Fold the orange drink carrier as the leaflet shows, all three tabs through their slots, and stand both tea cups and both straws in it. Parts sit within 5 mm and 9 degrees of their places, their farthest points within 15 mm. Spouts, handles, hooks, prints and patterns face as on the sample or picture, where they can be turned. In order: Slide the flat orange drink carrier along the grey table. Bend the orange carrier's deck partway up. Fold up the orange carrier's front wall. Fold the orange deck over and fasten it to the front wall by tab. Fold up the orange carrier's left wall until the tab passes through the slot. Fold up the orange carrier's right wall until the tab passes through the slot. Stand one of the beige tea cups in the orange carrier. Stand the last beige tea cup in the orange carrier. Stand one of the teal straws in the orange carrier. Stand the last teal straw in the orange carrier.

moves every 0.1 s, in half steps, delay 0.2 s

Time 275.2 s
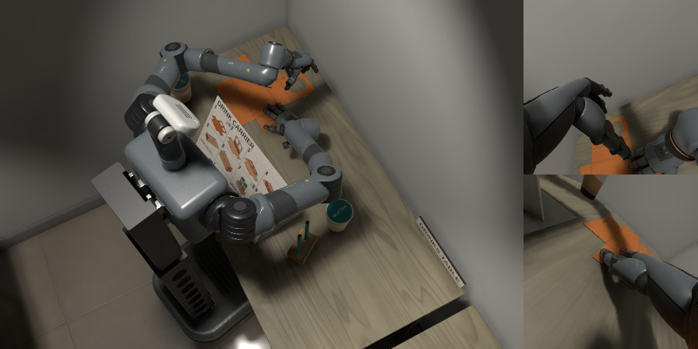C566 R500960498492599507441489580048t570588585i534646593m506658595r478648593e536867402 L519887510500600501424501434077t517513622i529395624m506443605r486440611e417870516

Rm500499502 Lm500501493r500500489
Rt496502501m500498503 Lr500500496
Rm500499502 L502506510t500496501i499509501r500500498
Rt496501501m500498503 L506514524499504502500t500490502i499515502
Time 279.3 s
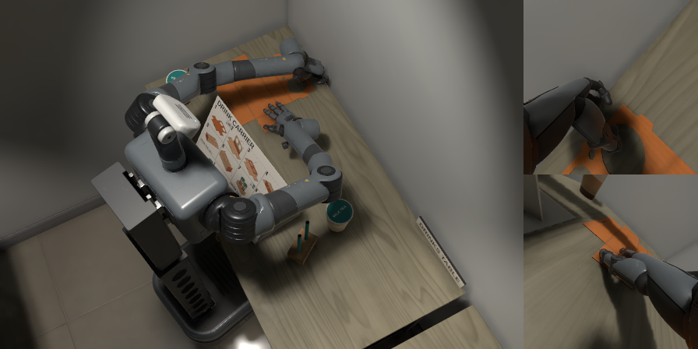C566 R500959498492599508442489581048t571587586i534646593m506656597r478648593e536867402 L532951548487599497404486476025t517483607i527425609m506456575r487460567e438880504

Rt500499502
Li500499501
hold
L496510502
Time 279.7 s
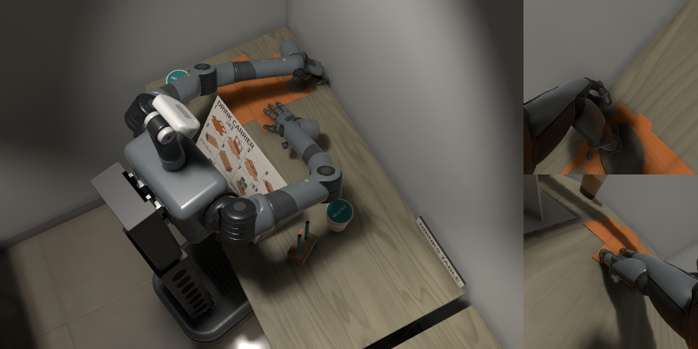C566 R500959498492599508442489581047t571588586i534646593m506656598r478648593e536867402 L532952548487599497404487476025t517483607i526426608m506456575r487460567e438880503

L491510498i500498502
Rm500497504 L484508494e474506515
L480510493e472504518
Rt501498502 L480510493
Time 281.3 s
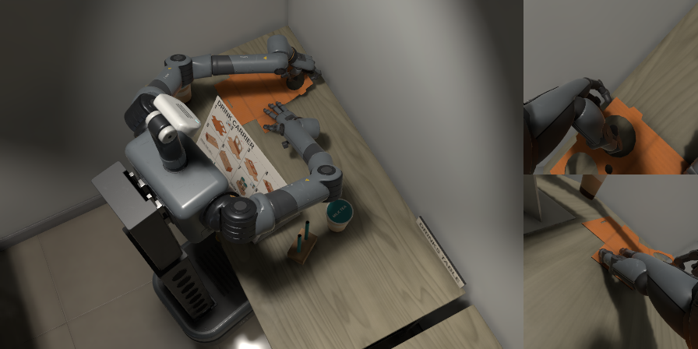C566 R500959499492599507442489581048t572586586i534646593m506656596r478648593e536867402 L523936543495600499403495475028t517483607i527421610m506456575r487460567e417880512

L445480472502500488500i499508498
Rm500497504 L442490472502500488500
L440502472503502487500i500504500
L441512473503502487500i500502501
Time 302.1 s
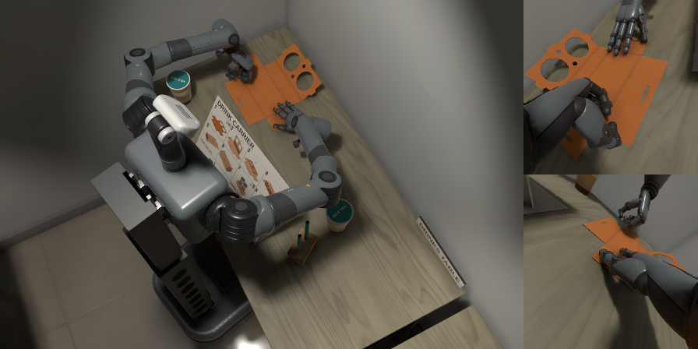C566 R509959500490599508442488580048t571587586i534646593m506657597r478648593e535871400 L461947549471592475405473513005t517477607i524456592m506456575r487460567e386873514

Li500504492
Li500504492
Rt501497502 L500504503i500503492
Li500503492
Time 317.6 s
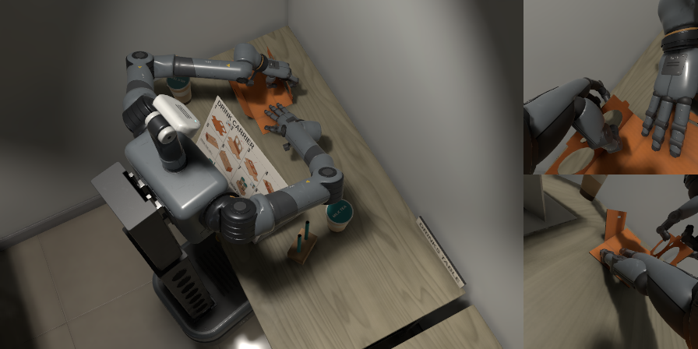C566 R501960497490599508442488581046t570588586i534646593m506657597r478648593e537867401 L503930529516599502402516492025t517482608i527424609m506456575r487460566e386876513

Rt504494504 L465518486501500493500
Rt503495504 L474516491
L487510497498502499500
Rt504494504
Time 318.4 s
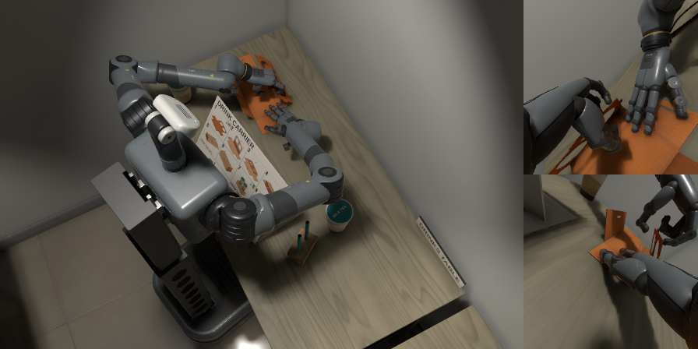C566 R501960497490599508442488581047t570588586i534646593m506656597r478648593e537867401 L494933525523597502403523493025t517482608i527425609m506456575r487460566e372875508

Rt505494504m500496506 L505500504
L519492511500500503500i500501500
L533484517499500507500
Rt504494503 L540476521498500509500
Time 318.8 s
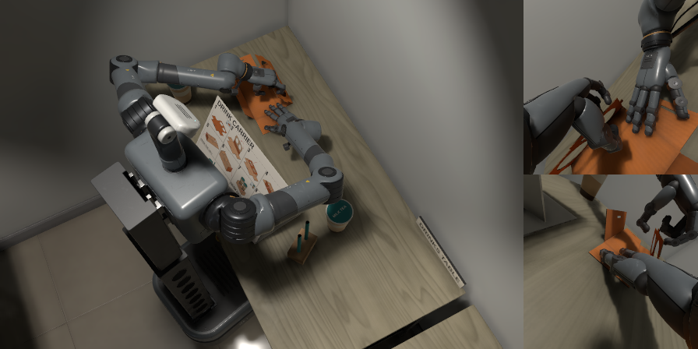C566 R501960497490599508442488581047t570588586i534646593m506657597r478648593e536867401 L494933525522598502403522493025t517482608i526426609m506456575r487460566e373875508

Rm500496505 L537466521498500509500
Rt505493503 L522456514499500507500
Rt505493504 L506452505
Rt505493504 L497458500500500503500i500499500
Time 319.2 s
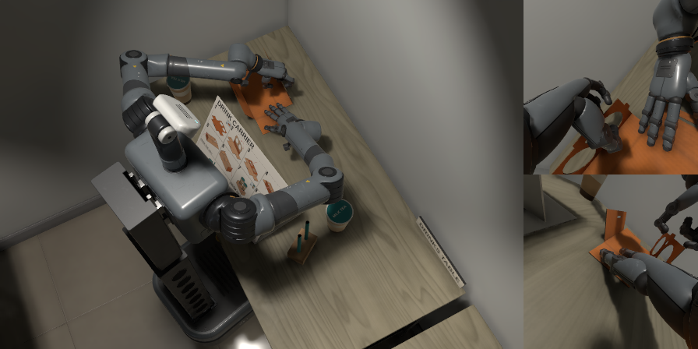C566 R501960497490599508442488581047t570588586i534646593m506657597r478648593e537866401 L502926529516599501402516493024t517482608i526426609m506456575r487460566e381874512

L496470499
Rt506492504 L497486500
hold
hold
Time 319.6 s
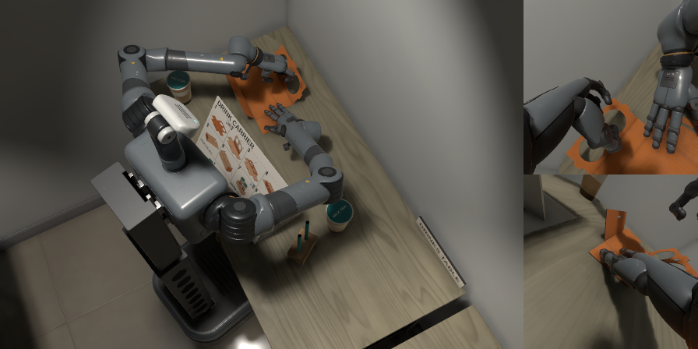C566 R501960497491599508442488581047t570588586i534646593m506656597r478648593e536866401 L501918528514599502401514493025t517482608i527426609m506456575r487460566e381869514

Rt506491504
Lt500501501i500498503m500500501
Lt500505508i501491510m500499513r500501506
Lt500516514i501480515m500484535r500496529
Lt500524513i502474511m500453546r498467551
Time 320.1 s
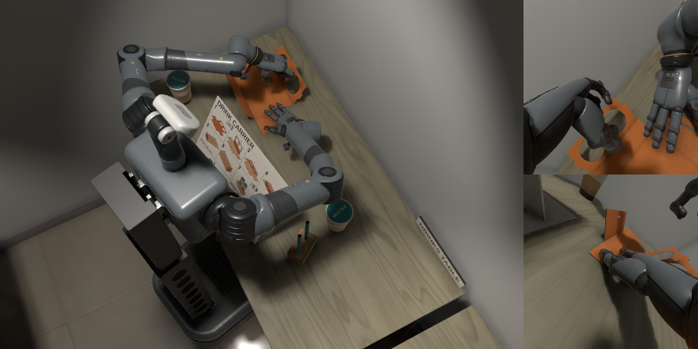C566 R501960497491599508442488581048t571587586i534646593m506656597r478648593e537866401 L501917528514599501401514493025t517482608i527425610m506456575r487460566e381869514

Lt500524506i502480504m500441534r495438546
Lm500454513r495440524
Li500497499m500478501r497469504
Lt500502499m500492499r499487498
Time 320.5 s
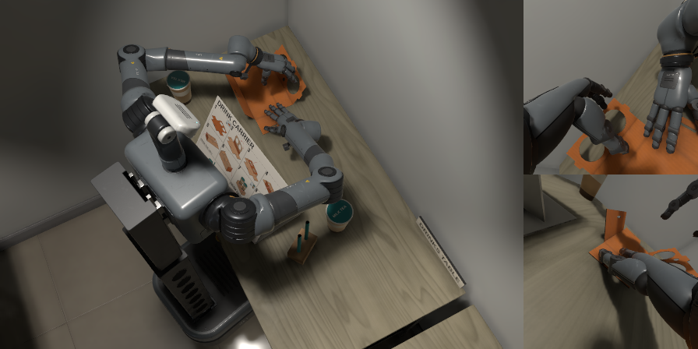C566 R501960497490599508442488581049t572586586i534646593m506656597r478648593e536866401 L501917528514599501401514493083t517506623i529396624m506416624r485432618e381869514

Rt504493504 Lr499493499
L502502504t500495502i500501501m500501500r500498499
Rt504494504 L508498509496498502500t500488502i499507501m500507500r501507500
Rm500496504 L518490513490498505500t500483501i499511501m500512500r501511500
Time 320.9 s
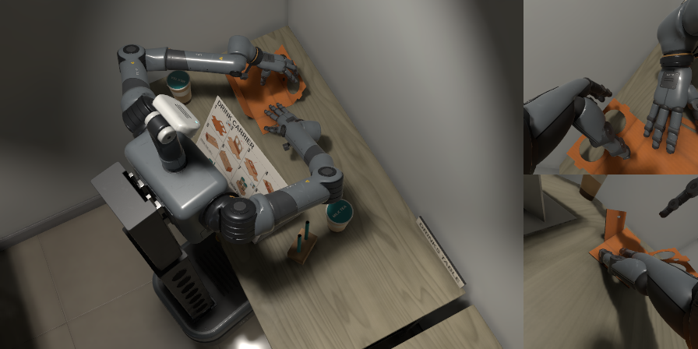C566 R501960497490599508442488581049t572586586i534646593m506656597r478648593e536866401 L501917528514599501401514493096t517512622i529395624m506394624r482394621e381869514

Rt503495504 L530486520482498511500i499513500m500512500r501511500
Rt504494504 L542484528477496515500t500490500i499511500m500512500r501511500
L552486531473496516500t500489500i499511500m500512500r501511500
L556490532472496518500t500486500i499512500m500512500r501511500
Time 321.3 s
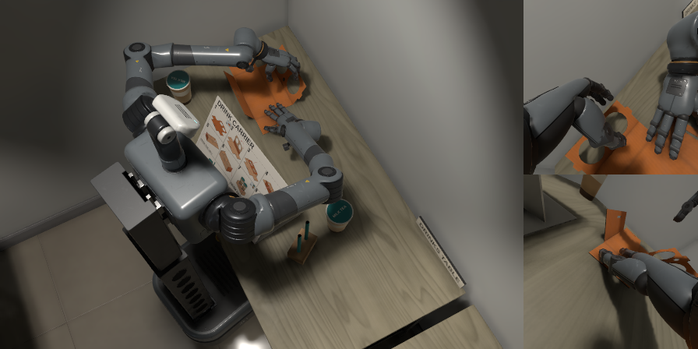C566 R501960497491599508442488581048t571586586i534646593m506656597r478648593e536866401 L505915531509599492401508490071t517495623i528408625m506406624r483407621e387868516

Rm500496505 L558498534472496518500t500487500i499512500m500512500r501511500
L556508532473496516500t500490500i499512500m500512500r501512500
Rm500496506 L542522525480496512500t500492500i499512500m500512500r501512500
Rt503494504 L524540515489498507500t500495500i499508500
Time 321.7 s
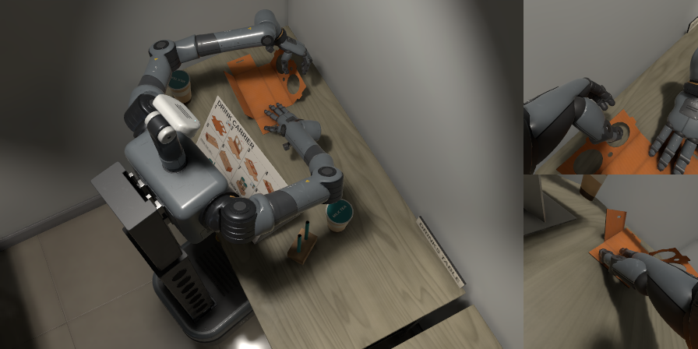C566 R501960497490599508442488581048t572587586i534646593m506656597r478648593e536866401 L517913536496596471401492487042t517481624i526423625m506421625r485421621e408869518

R505528497495500488500 L509546511495498503500t501493498i500505499m500502499r501506500
Rm500496505 L503540508t500499500i500503500m500502500
L500526506t500499500i500502500m500501500r500503500
Rt503495504 Lt500490497i499507498m500504499
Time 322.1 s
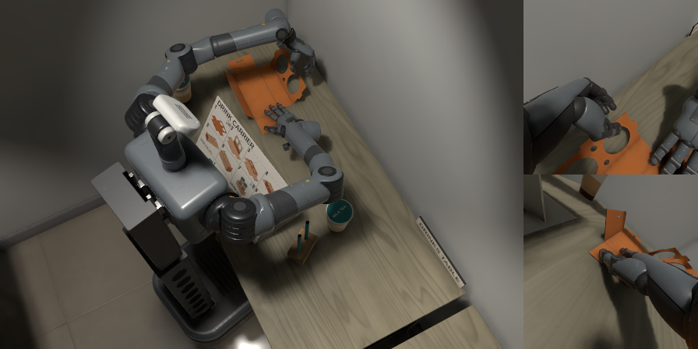C566 R501960497491599508443488581048t571587586i534646593m506656597r478648593e537866401 L521920538492592462402486487024t517473623i525433624m506430624r486432621e421870515

Lt500499500i500501500m500502500
Lt500496500i500503500
L500504503t500505502i500497501m500499501
Rt504493504 Lt499509501i500496500m500495500
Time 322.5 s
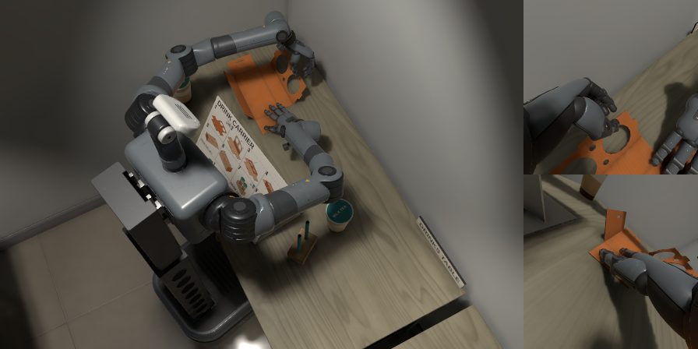C566 R501960497491599508443488581047t571587586i534646593m506656597r478648593e537866402 L521922538492592463402486487017t517469622i525437624m506433624r486434621e421871515

Rt503494504 Lt496524500i501491500m500491500
Rt504493504 Lt496523502i501487502m500487503
Rt503494504m500497504 Lt496524500i501487502m500487503
Lt497522497i501487501m500487502
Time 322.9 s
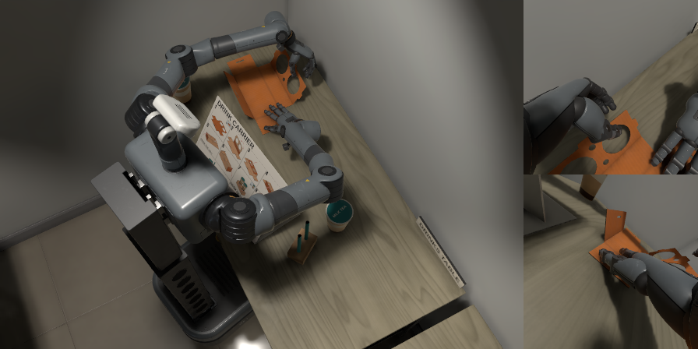C566 R501960497491599508443488581048t571587586i534646593m506656597r478648593e537866402 L521922538492592463402486487031t516479624i525432624m506429624r486434621e421871515

Lt497523494i501488500m500486501
R507530498 Lt497521493i501489499m500486500
Lt498517493i501491498m500486499
Lt498514493i501494499m500486499
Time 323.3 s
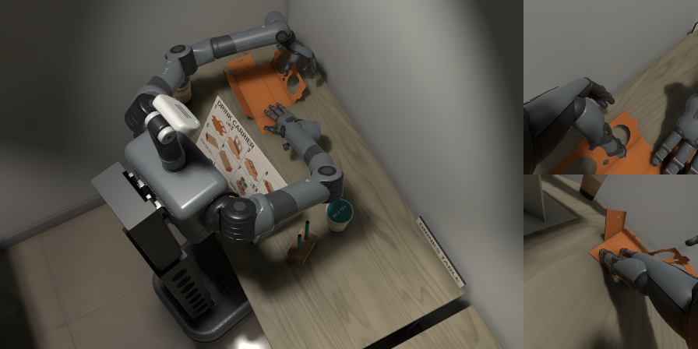C566 R500960497491599508443488581048t571587586i534646593m506656597r478648593e537866402 L521922538492592463402486486078t511509622i527416626m506411628r486434621e421871515

Lm500486498
Lm500486497
Lm500486496
Lm500487495
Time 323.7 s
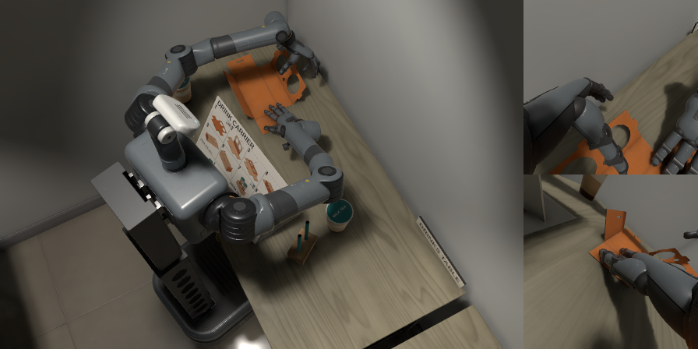C566 R500960497491599508443488581048t571587586i534646593m506656597r478648593e537866402 L521922538492592463402486486096t509525615i528406625m506391626r486434621e421871515

L503504503m500487495
Rm500497504 L503520503m500489495
L502540501m500492497
L496548499m500496498
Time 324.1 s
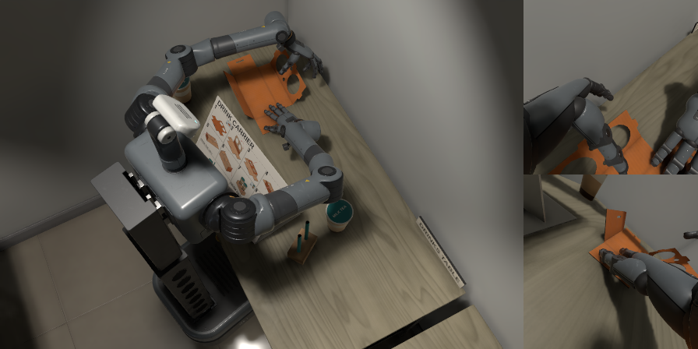C566 R500960497491599508443488581048t571587586i534646593m506656597r478648593e537866402 L521922538492593463402486486096t509526615i528406625m506374620r486434621e421871515

L487546497e486512498
L474532491
L463520484
L460500485
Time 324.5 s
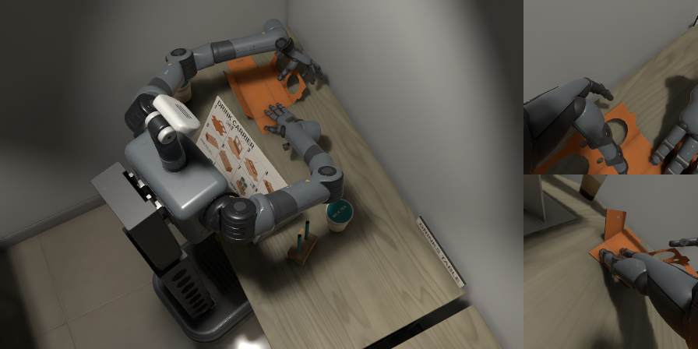C566 R500960497491599508443488581048t571587586i534646593m506656597r478648593e537866402 L519931537492592463402486487096t509526615i528406625m506368618r486434621e421874514

L459482483
L456470481
Rm500497503 L452466480
L446470477500502497500
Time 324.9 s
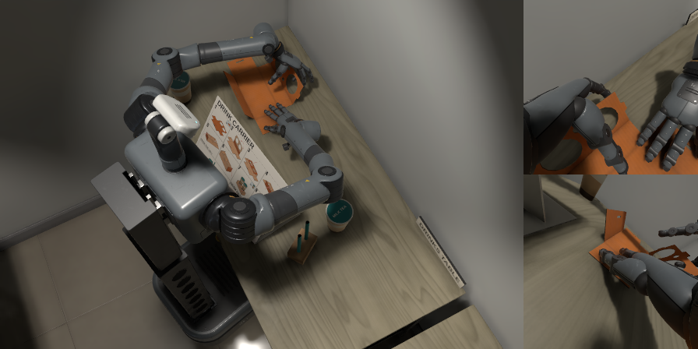C566 R500960497491599508443488581048t571587586i534646593m506656597r478648593e537866401 L510930533492593463402486486096t509526615i528406625m506368618r486434621e408875515

L441476476501502493500
L437488475499500489500
L436498474500500487500e414474487
Rt502495504 L436508474502500486500r500502499e418470482
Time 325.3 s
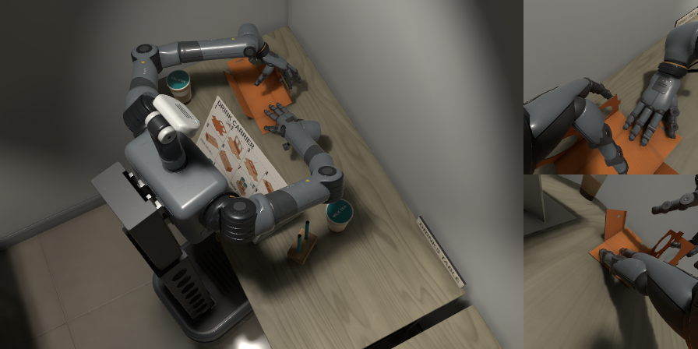C566 R500960497491599508442488581048t571587586i534646593m506656597r478648593e537866401 L499924528495593464401489487096t509526615i528406625m506368618r486433622e392871516

L440518475502500486500t500503498e426472479
L446526477505500485500i500501500
L453530481509500487500i500502499
L463530484513500488500
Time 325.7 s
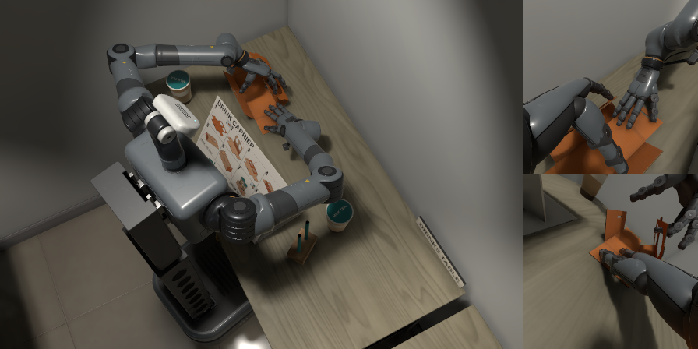C566 R500960497491599508442488581047t571587586i534646593m506656597r478648592e536866402 L484926521507594466401502486096t509528614i528405625m506368618r486433621e374865512

L475526489512500489500i500503500
Rt504493503m500498504r500498502 L480524493511498491500i500504501
L483524496512498489500i499505502
Rt505493503 L484524497511498491500
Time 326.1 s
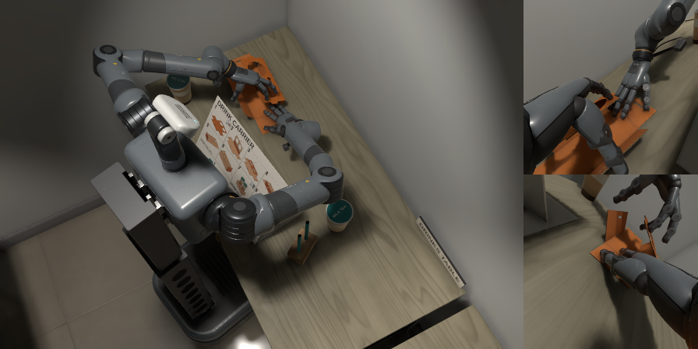C566 R500959497491599509441488580046t569588586i534646593m506656597r478649591e537866401 L477931517516595474402513487096t509529613i528405624m506368618r486433621e364861508

Rt504494503 L484526497509498492500i499506502
Rt507492504r500497503 L486526498508498494500
Rr500497504 L488524498507498495500
Rt508491505 L492516501i500504500
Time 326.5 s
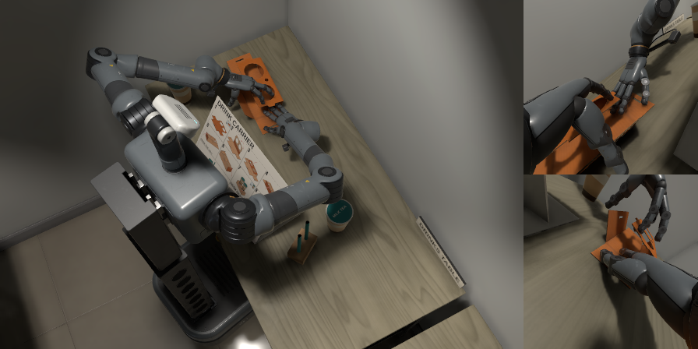C566 R500960497491599509441488580048t569587585i534646593m506657597r478648591e537866401 L474936516524595482403522487096t509529613i528407625m506368618r485430622e359860505

Rr500497504 L496510505i500502499
Rt505494504r500498504 Li500499499
Li500499499
Li500501500
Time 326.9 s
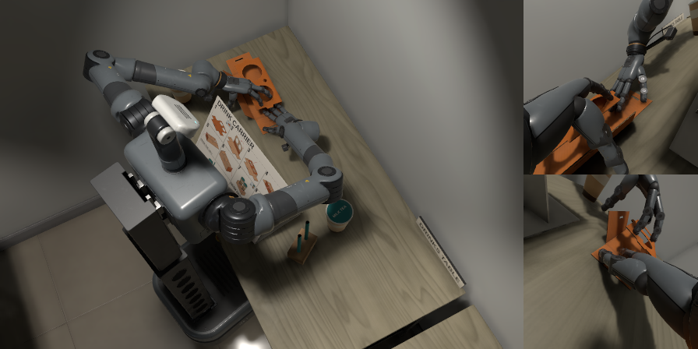C566 R500959497492599509441487580049t572586586i534646593m506656598r478647593e537866401 L472937515527595484404525487096t509529613i528406625m506368618r485430622e357861503

Li500502500
Rt504493504 Li500504501
L493510502i499506502
L486514498
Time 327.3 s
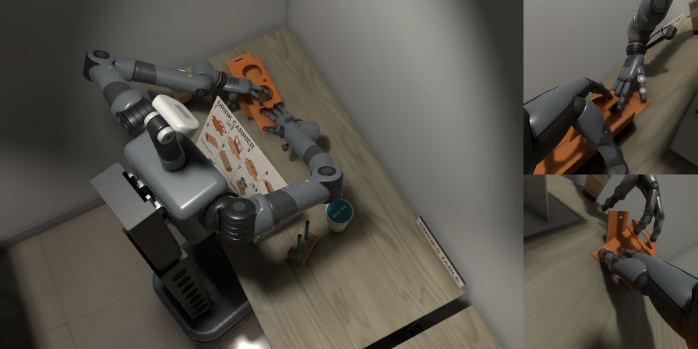C566 R500959497492599510441487580048t572587586i534646593m506656598r478648592e537866402 L472937515527595484404525487096t509529613i528405624m506368618r485430622e357861503

Rm500498502 L487514500i499507502
Rt504493504r500497504 Li499509501
Li499510501
Li499507500
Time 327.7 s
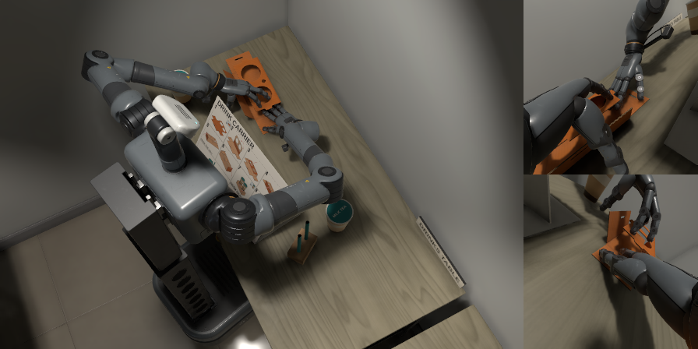C566 R499959497492599510440487579047t571587586i534646593m506656597r478648593e537866401 L471938514527595484404525487096t509529613i528405625m506368618r485428622e356861502

Rt505493503 Li500505500
Li500503500
Lt500499501i500502500r500499499
Rm500498503 Lt501493504i500501500
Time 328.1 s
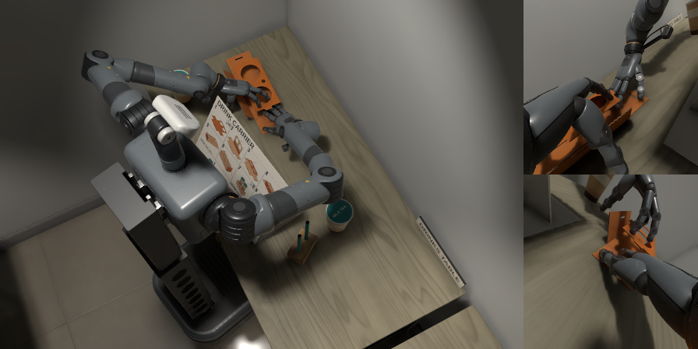C566 R499959497492599510440487579048t571587586i534646593m506656597r478648593e537866401 L471938514527595484404525487096t509529613i528406625m506368618r485429622e356860502

Rt504494504 Lt502484508i500501500r500499499
Lt502484507i500500501r500499499
Rr500496504 Lt503481507i500501501r500499499
Lt505469507i500501501
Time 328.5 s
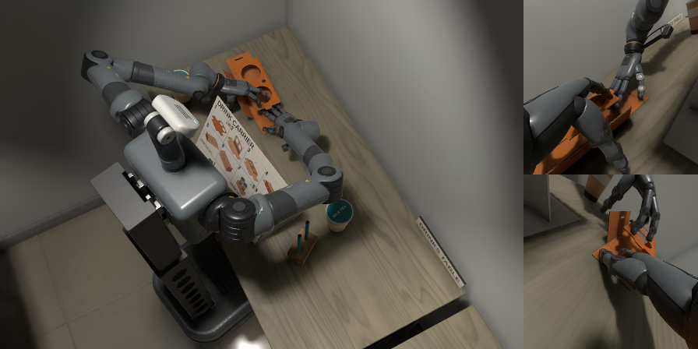C566 R499959497492599510440487579048t572587586i534646593m506656597r478648593e537866401 L470939514527595484404525487096t510519619i528402624m506368618r485425622e356860502

Lt505470504i500500501r500500499
Rt503494504r500498502 Lt505467501i500505501r500505500
Rr500498503 Lt505467496r501509500
Rm500498503r500499502 Lt505468493i500505500
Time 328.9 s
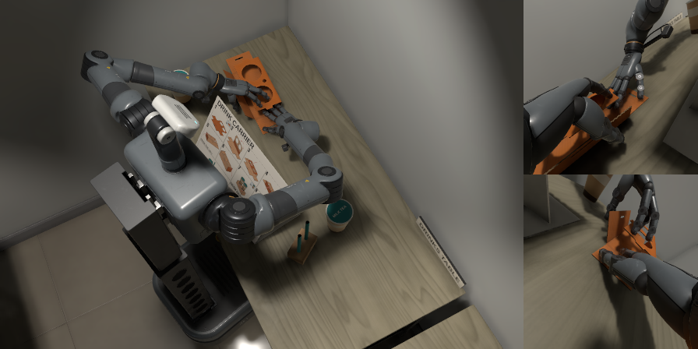C566 R499959497492599510440487579048t572587586i534646593m506657597r478646594e537866401 L470939514527595484404525487086t515486626i529399625m506368618r485421621e356860502

Lt506470489i500503500
Rt503495504r500499502 Lt506472486i500502500r500504500
Lt506474483
Lt505477481
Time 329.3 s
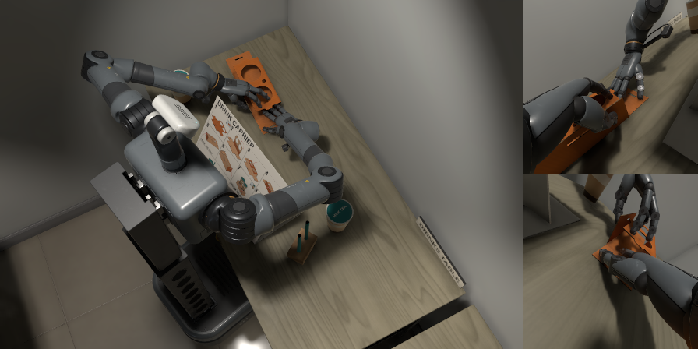C566 R499959497492599509440487579048t571587586i534646593m506657597r478647593e537866401 L470939514527595484404525487048t521449619i528402624m506368618r485425622e356861502

Lt505479480i500503500
Rt504493504 Lt504484483
hold
L506502508
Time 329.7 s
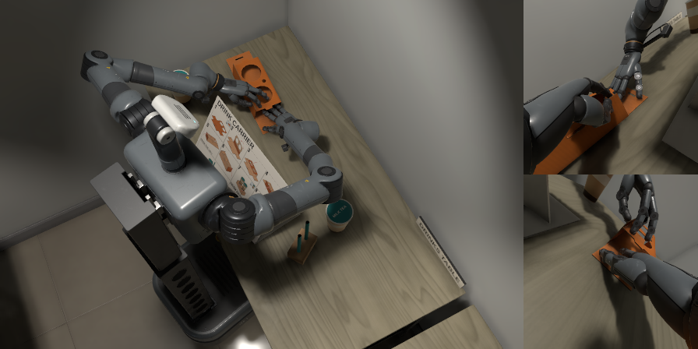C566 R499959497492599510440487579047t571588586i534646593m506656597r478648592e537866401 L470939514526595484404524487028t526429605i528400624m506368618r485423623e356860502

Rr500497503
Rt503494504m500498502
hold
hold
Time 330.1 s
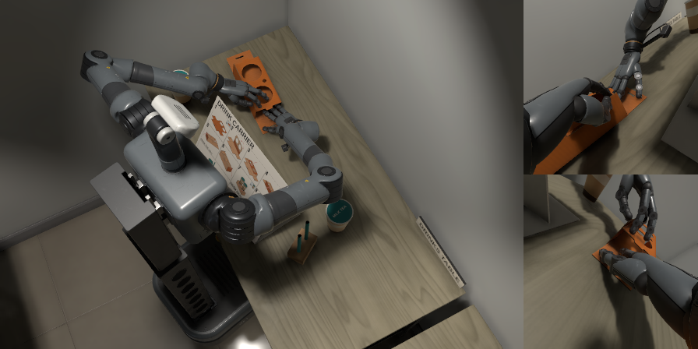C566 R499959497492599510441487579048t571587586i534646593m506657597r478647594e537866401 L469939514526595484404525487025t527426602i529400623m506368618r485421623e356860502

R514522502 L508502509t498506506i500504501r500506499
R514516502m500498501 L509500511t499502502i500501500r500502500
R514516502m500499500 L509498511t500500499i500499500r500499500
Rm500499499r500501500 L508492506t501499498i500497500r500498500
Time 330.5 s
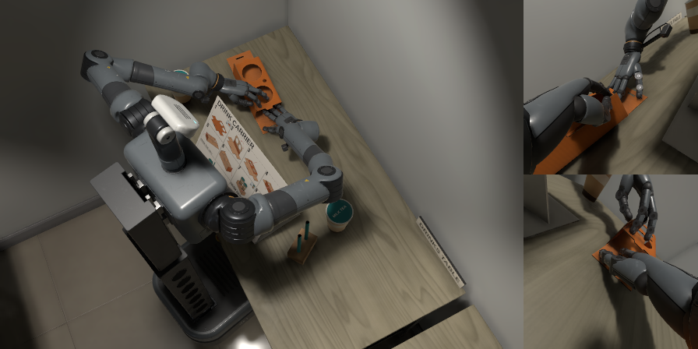C566 R500959497492599509441488580048t571586587i534646593m506656598r478645595e537865402 L470939514527595484404525487026t527428604i528401624m506368618r485421623e356860502

Rt504496502m500499499 L507484504i500496500r500498500
Rm500500498r500501499 L505478504t500501500i500497500r500498500
Rm500501496 L503468505t497513508i500501500m500506503r500497499
Rt504496501m500502494 L505460504t494528516i500505501m500514505r500496498
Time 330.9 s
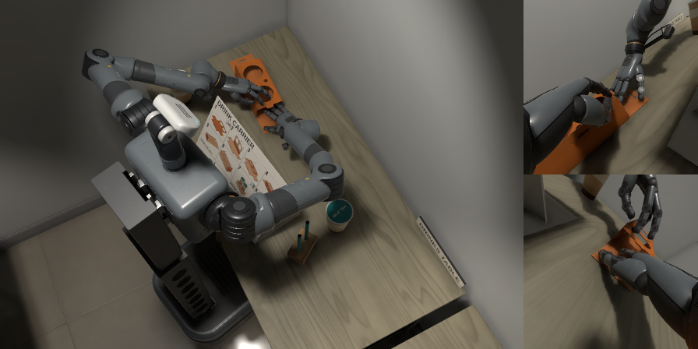C566 R501959497493599508442489580048t571586588i534646593m506655599r478648593e537864402 L471937515526595484404524487029t527429603i529398623m506368618r484418623e357860503

Rm500502494 L506462502t493540517i499507501m500515506r500498498
Rm500502498r500500499 L506472502t494541512i499507501m500515504r500500499
Rm500499504 L503486503t495534506i499506500m500513502
Rm500497506r500501498 Lt497522502i499506500m500511500
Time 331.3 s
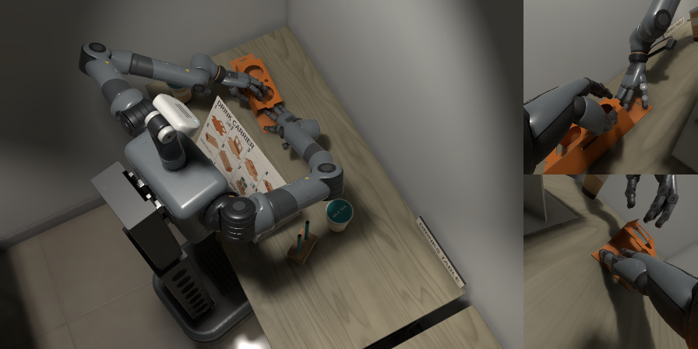C566 R501959497494600508441490580048t571587586i534646593m506657593r478647594e537864403 L472928515526595485404524487051t521460620i528402624m506382623r484415621e356853503

Rm500499503r500502497 Lt498513501i500505500m500509500
Li500505500m500507500
Rt504495501r500502496 Li500504500m500506500
Rr500502496 Li500504500m500505500
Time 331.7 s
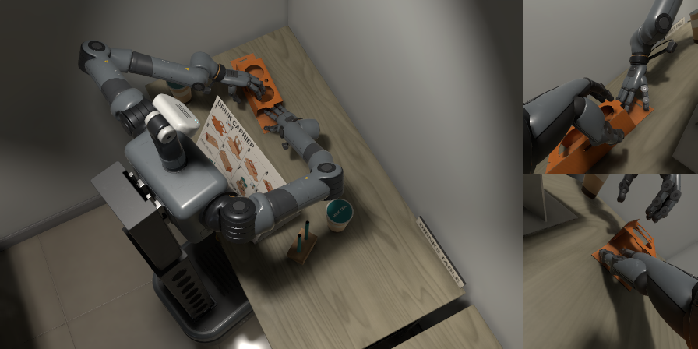C566 R501959497494600507441490580048t571587586i534646593m506657596r478647594e537864403 L472927515526595484404524487068t517488624i528410624m506396624r484416621e356851504

Rr500502496 Li500504500m500505500
Rt503496502m500499502r500501497 Lm500505501
Rr500501496 Lm500505501
Rt502497502r500502495 Li500501500m500504500
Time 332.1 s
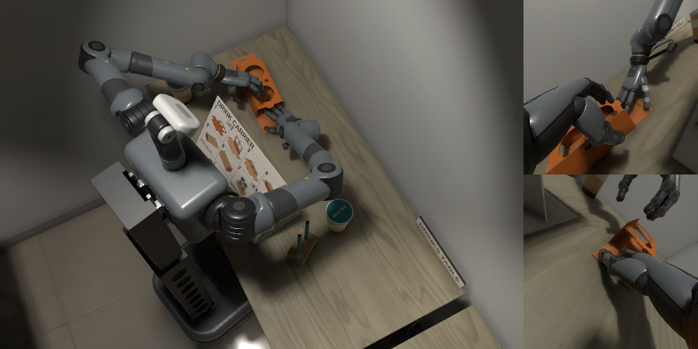C566 R501959497494600507442490581049t572586586i534646593m506657596r478647593e537864403 L472927515526595484404524487064t517490624i527415624m506403624r484416621e356851504

Rt504495503m500498502r499502494 Lm500504500
Rr499503493 Lm500504500
Rm500499501r499503493 L502504504m500505500
R507522498t503496502r500501497 L502510507493502499500m500505500
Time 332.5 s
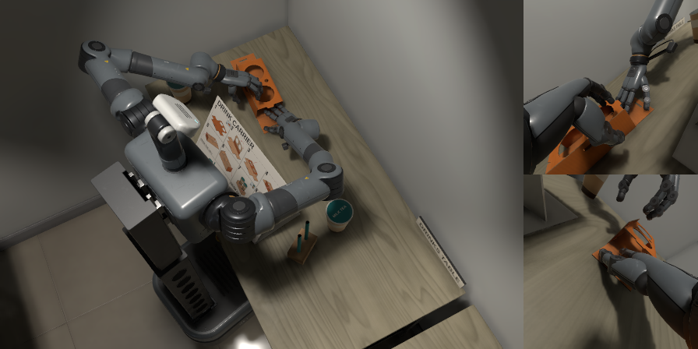C566 R501959497494600507442490581049t572586586i534646593m506657597r478648592e537864403 L472927515526595484404524487061t517490624i527416624m506409625r484416621e356851504

R507526498m500500499 L504518511488502498500m500505500
L505522515487502500500m500504500e515516510
Rt503496503m500500499 L507524511486504498500e512524508
Rm500500499r500499503 L506520508488504498500
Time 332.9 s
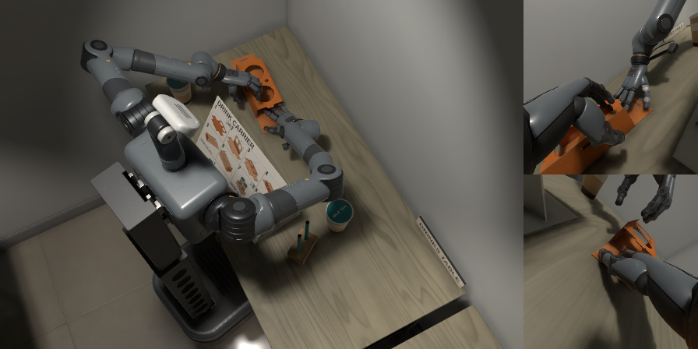C566 R501959497493599508442489581049t572586586i534646593m506657597r477649588e536865402 L472929516527594480404524487058t517490624i527416624m506414625r484416621e358851505

Rm500500499r500500503 L503520505493502499500
Rt502497503m500500498r500498505 L500522503496500499500
Rm500501497r500497506 L497524500
Rt502496503m500501496 L497518500
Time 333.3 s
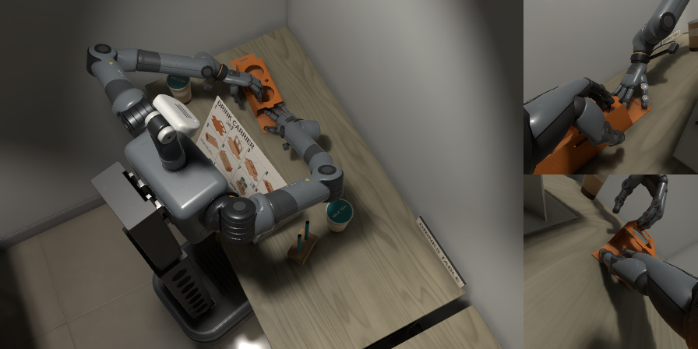C566 R501959497492599508442489580048t572587586i534646593m506657597r477651588e537865402 L473934517527592471404524487057t517490624i527416624m506416625r484416621e360857506

Rm500502495r500497504 L494510500
R507524498m500502494r500497504 L493506499
Rm500503494 L491504498
Rm500500498 L491504498
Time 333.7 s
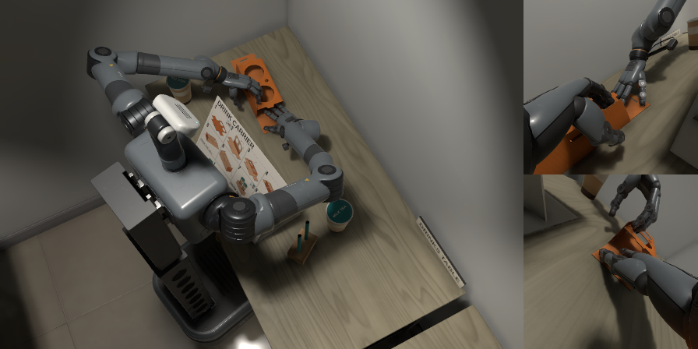C566 R501959497492599508442489580048t571587586i534646593m506657596r478648593e537865402 L472936517528592471404525487058t517490624i527416624m506415625r484416621e360860505

Rt502495504m500499503 L491504498m500504500
Rm500497505
Rm500498504 Li500502501m500506499
Lm500507499
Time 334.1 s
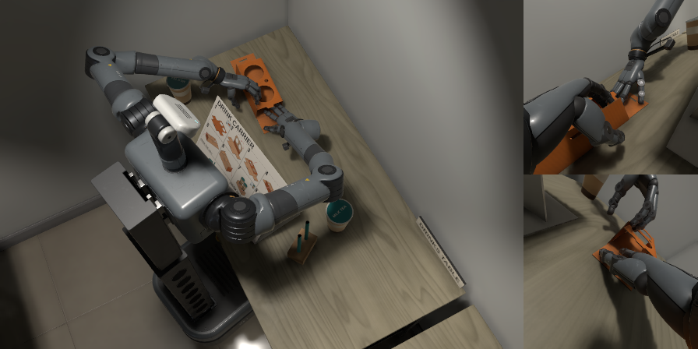C566 R501959497492599508441489580049t571587586i534646593m506659594r478647593e537865402 L470936516528592471404525487059t517490624i527415624m506413625r484416621e358859504

Rm500499502 Li500503501
Rr500499501 Li500503500m500506499
Li500503500m500505500
Li500503500m500503500
